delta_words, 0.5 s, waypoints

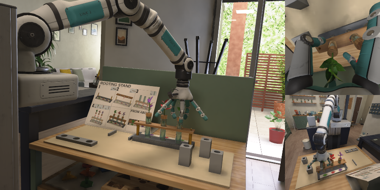R 196 265 1114, 1 100 -1, 9 1 100, 68, tips 0 -42 147, 111 -36 130, 25 34 146, -24 34 147, -112 -36 130. Base. Camera 1282, 1 15 99, 100 -6 0

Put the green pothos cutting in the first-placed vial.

R up 52 open 1t500500500i502500499m500500500r500499500l499500499 B500500500
